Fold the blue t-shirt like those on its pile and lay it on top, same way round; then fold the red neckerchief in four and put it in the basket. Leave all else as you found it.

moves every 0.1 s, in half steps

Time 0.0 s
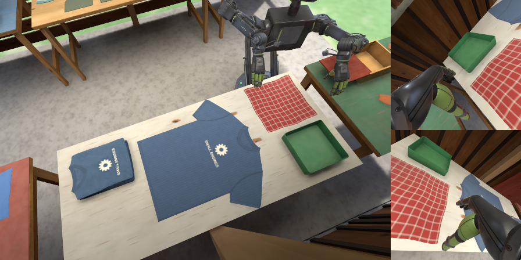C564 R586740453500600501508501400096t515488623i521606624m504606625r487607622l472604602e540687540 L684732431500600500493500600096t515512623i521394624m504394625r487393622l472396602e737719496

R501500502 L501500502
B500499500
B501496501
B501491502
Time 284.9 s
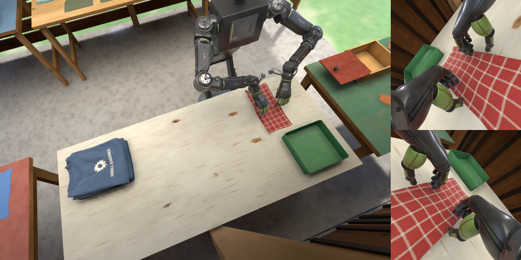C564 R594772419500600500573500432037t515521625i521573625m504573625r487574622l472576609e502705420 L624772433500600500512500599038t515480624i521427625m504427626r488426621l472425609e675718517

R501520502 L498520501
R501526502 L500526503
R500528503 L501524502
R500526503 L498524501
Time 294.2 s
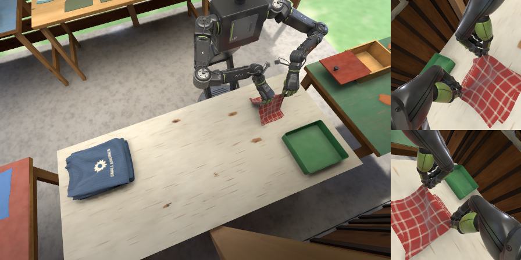C564 R595749418502600497573497432000t515538625i521550626m504550625r487547621l472549610e501695418 L625749429500600496512504599000t515460625i522449626m504451625r488453622l472451609e678710514

R501484502500500497500e502488499 L501486502
R504474502e500480497 L504474502
R504468502499500498500 L507466502497500500500
R508460501 L508458501
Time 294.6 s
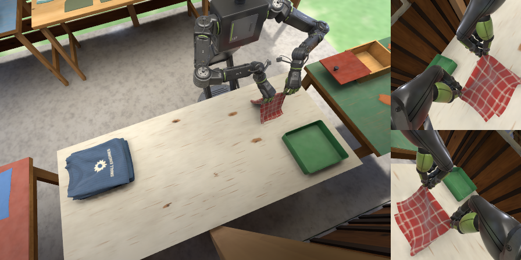C564 R596744418503600497573495432000t515538625i521550626m504550625r487547621l472549610e501691417 L626744429499600495512505599000t515460625i522449626m504451625r488453622l472451609e679707514

R510454499499500498500 L511456501497500500500
R512452498497500497500 L514454498497500500500e510472502
R512456498497500497500 L516454497
R514456498497500497500 L517456499496500501500
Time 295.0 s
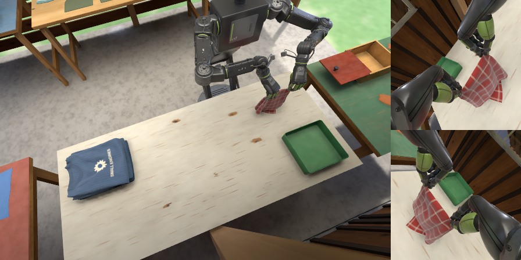C564 R599734418505600496573493432000t515538625i521550626m504550625r487547621l472549610e503686417 L629734429499600493512507599000t515460625i522449626m504451625r488453622l472451609e681702515

R517456496497498497500 L519458497
R520458496497498497500e516474500 L522460495496500501500e503488503
R522460492496500495500e518474500 L525458492496500501500e506482508
R526462491496500495500 L528462492496500501500
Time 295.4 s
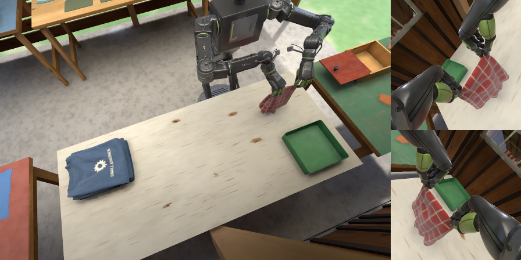C564 R604725416508600494573490433000t515538625i521550626m504550625r487547621l472549610e506681417 L634724427498599490512510599000t515460625i522449626m504451625r488453622l472451609e682698516

R528462490496500495500 L529462491494500500500
R525466489 L526468491
R522474492497500497500 L522472492497500500500
R516480494 L518480493497500500500
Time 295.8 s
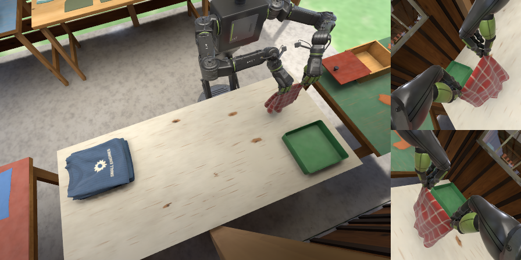C564 R610717414510599491573487433000t515538625i521550626m504550625r487547621l472549610e511678417 L640717425498599487512513598000t515460625i522449626m504451625r488453622l472451609e683695517

R510486497 L512488495497500500500
L506494498
R500500500
hold
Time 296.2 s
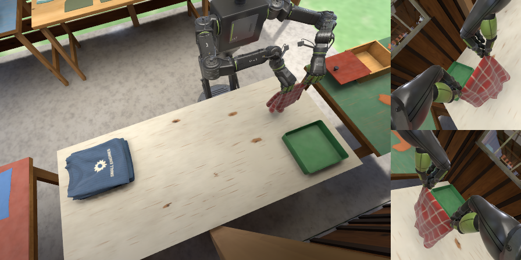C564 R611716413510599491573486433000t515538625i521550626m504550625r487547621l472549610e513677417 L642715424498599486512514598000t515460625i522449626m504451625r488453622l472451609e683695518

L497500503
hold
hold
hold
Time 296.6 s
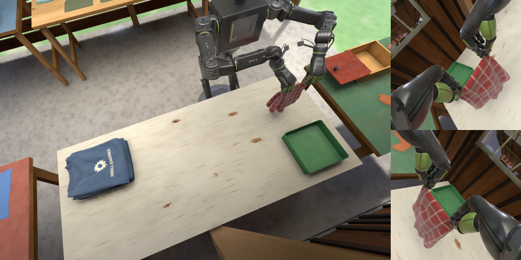C564 R612716413510599491573486433000t515538625i521550626m504550625r487547621l472549610e513677417 L642715424498599486512514598000t515460625i522449626m504451625r488453622l472451609e683695518

hold
hold
hold
R492496496 L492498496
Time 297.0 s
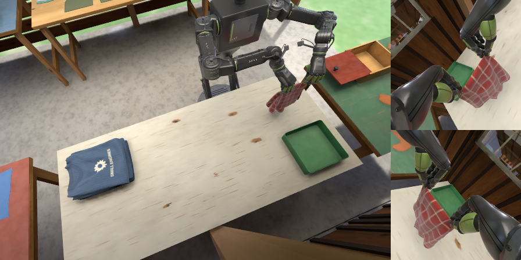C564 R611716413510599491573487433000t515538625i521550626m504550625r487547621l472549610e513677417 L642715424498599486512514598000t515460625i522449626m504451625r488453622l472451609e683695518

R485492489499500498500 L485494489
R479490481 L477490482
R473490478 L473490478497500500500
R468488472499500498500 L468490472
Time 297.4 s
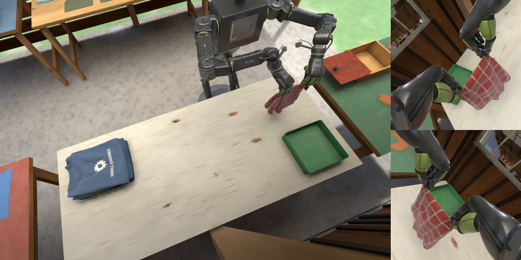C564 R607713408511599491573486433000t515538625i521550626m504550625r487547621l472549610e508677417 L637713420498599485512515598000t515460625i522449626m504451625r488453622l472451609e681695512

R464486467e460494499 L464488467
R458488460499500498500e456494501 L460488458
R454488455e454496502 L456490454497500500500
R453492453499502498500e453502503 L453494453
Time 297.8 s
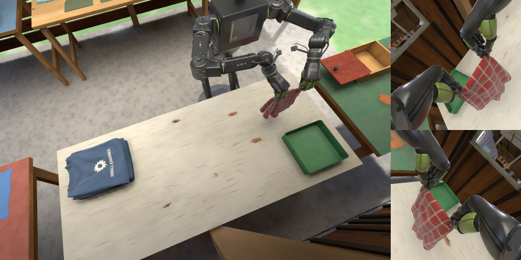C564 R598711399512599490573484433000t515538625i521550626m504550625r487547621l472549610e499676417 L629711410498599484512516598000t515460625i522449626m504451625r488453622l472451609e677694500

R452494452497502497500e454506505 L452496452497500500500
R452498452e453506506 L454498452
R453500451496500498500 L454500452497500500500
R450504448496500498500 L452504449494500500500
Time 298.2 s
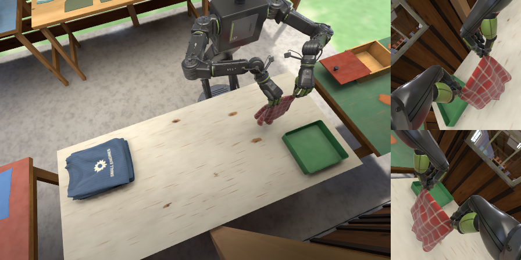C564 R588710387513598487572482433000t515538625i521550626m504550625r487547621l472549610e489677418 L619710399498598483512517598000t515460625i522449626m504451625r488453622l472451609e669694488

R447512443496500495500 L449510443493500501500
R445518441496500495500 L448518442493500501500
R448524445496500495500 L451526445493500501500
R460528455495500497500 L461528457493500501500
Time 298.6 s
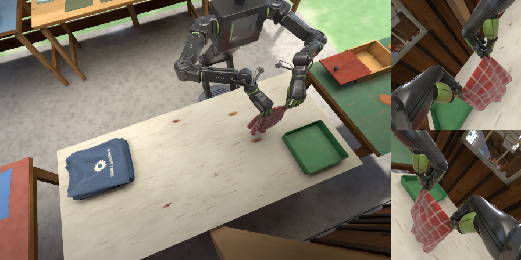C564 R577715374517597485571478434000t515538625i521550626m504550625r487547621l472549610e479682421 L607714386497598478512522597000t515460625i522449626m504451625r488453622l472451609e659696478

R471530472495500497500 L474532472493500501500
R483538496 L486538496e494518500
R490546516e484516506 L489546517e506522510
R490554535e481516508 L490554535
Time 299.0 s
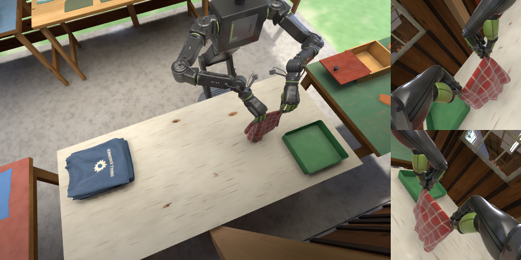C564 R573723374518597483571476434000t515538625i521550626m504550625r487547621l472549610e475686422 L604723385497597476512524596000t515460625i522449626m504451625r488453622l472451609e657701477

R485560544 L488560544
R485562547 L483562548
R485558544 L482560547
R485556544501500502500 L485558544502500499500
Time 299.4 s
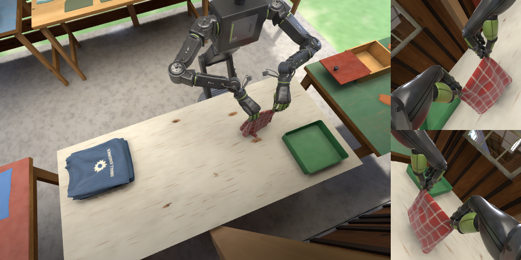C564 R570736384518597483571476434000t515538625i521550626m504550625r487547621l472549610e469692425 L600736395497597476512525596000t515460625i522449626m504451625r488453622l472451609e659709483

R486554543 L486554543504500499500
R486554543501500502500 L485554544
R485554544503500503500 L484554543503500500500
R485552544 L484552543e502524521
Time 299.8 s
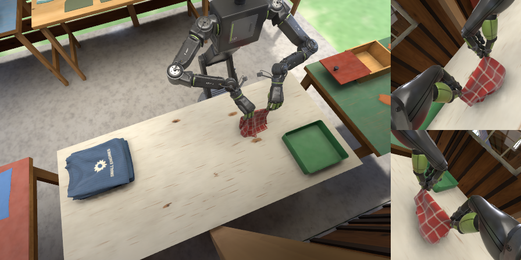C564 R567748393516597485571478434000t515538625i521550626m504550625r487547621l472549610e466698428 L597748404497597478511522597000t515460625i522449626m504451625r488453622l472451609e660717487

R485552544501500502500 L483552545503500500500
R483552545501500502500 L483550545
R485552547503500503500 L482552547503500500500
R485550547 L482550547
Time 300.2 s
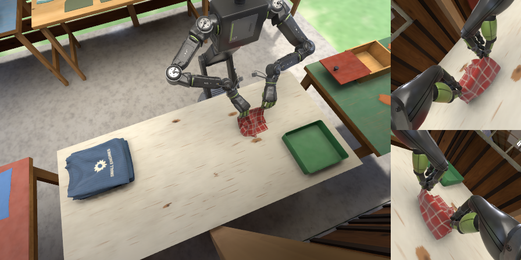C564 R563759403515598486572479433000t515538625i521550626m504550625r487547621l472549610e463703431 L593759414497598480511521597000t515460625i522449626m504451625r488453622l472451609e660723493

R485550547501500502500 L483550548503500497500
R483548548501500502500e489520515 L483548548
R483546548501500502500 L483546548503502500500
R485542544501500502500 L485544544
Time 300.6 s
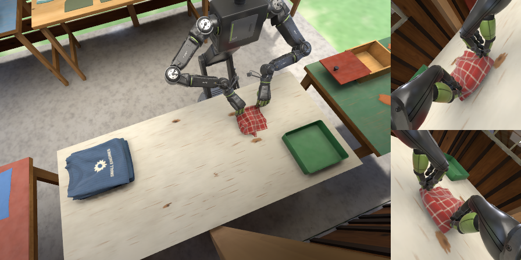C564 R560769413514598487572481433000t515538625i521550626m504550625r487547621l472549610e460709435 L590769424498598481512519598000t515460625i522449626m504451625r488453622l472451609e659729498

R487538537501500502500 L487536537e497516518
R489532533 L489530533502500499500
R490526529501500502500 L489524527
R494518521 L491520523503500500500
